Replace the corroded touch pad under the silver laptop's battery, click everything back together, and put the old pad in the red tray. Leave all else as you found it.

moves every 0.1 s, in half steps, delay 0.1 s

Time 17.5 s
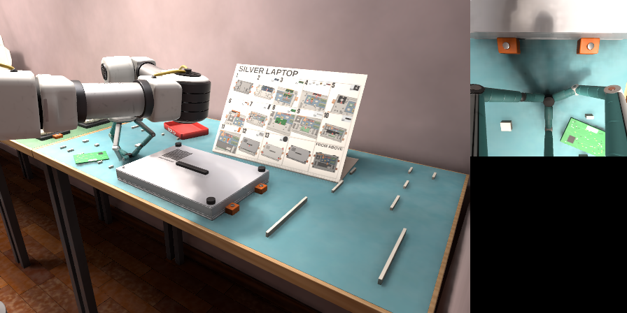C523 R416613496500600500408500461014t500486666i513507667m490506666e472543428

hold
hold
Rt500502499i496498498m503499499
R498498499t500499500i500499500m501500500
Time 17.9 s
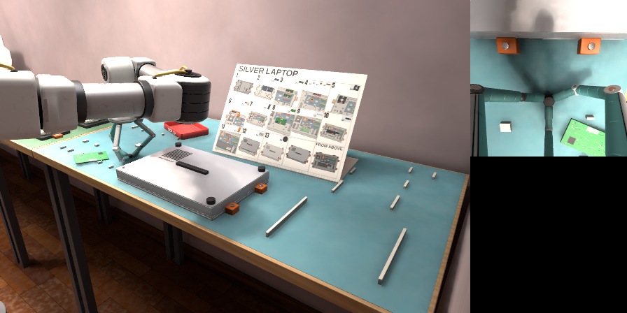C523 R416613496500600500408500461014t500486666i513507667m490506667e472543428

R497496497i501500500m499500500
Rt500498500i501500500m499501499
R499496498t500498500i501501500m498501499
Rt500497500i502501500m498502500
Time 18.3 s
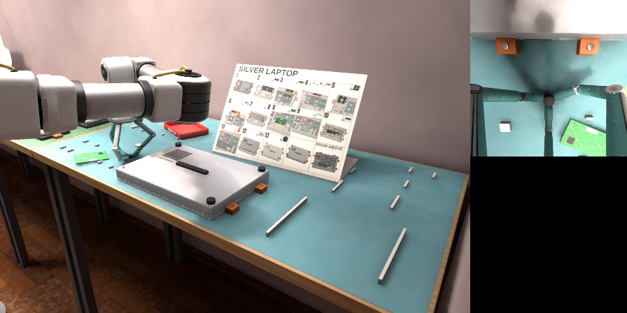C523 R416613496500600500408500461018t500483666i515508667m488507666e472543428

R500494500i502502500m497501500
R500488500m496502500
R502474499t500499501m496502501
R508456500500502500500e507474494
